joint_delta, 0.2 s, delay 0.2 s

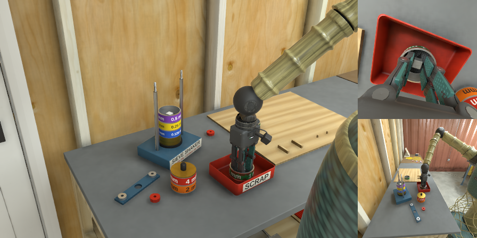R joints 126 30 32 118 -73 -45 54, 643 -168 46, 0 0 -100, -18 98 0, 26. Torso joints 637. Camera -89 432 718, 78 -40 -48, -46 -89 0

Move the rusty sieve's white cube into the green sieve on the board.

R490501502499489502507499 T501
